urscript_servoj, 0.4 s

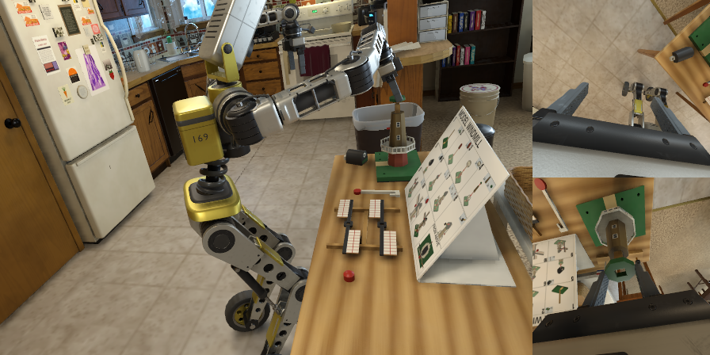R joints 102 7 -87 61 -102 97 -100, 584 -54 263, 30 -16 -94, 47 88 0, 47. L joints -16 128 30 99 128 -93 26, 384 339 338, 0 0 -100, 0 -100 0, 110. Torso joints 347. Base. Camera -102 -1128 624, 17 88 -43, 95 -26 -16
servoj([1.7843, 0.1285, -1.5099, 1.0644, -1.7756, 1.6914, -1.7499]) # right
rq_move(147) # right
servoj([-0.2753, 2.2381, 0.5283, 1.7314, 2.2292, -1.6197, 0.4490]) # left
rq_move(0) # left
set_torso([0.347])
set_base([0.000, 0.000, 0.0000])

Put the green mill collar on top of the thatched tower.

servoj([1.7542, 0.1376, -1.5251, 1.0845, -1.7874, 1.6703, -1.7356]) # right
rq_move(171) # right
set_base([0.000, 0.000, -0.0001])
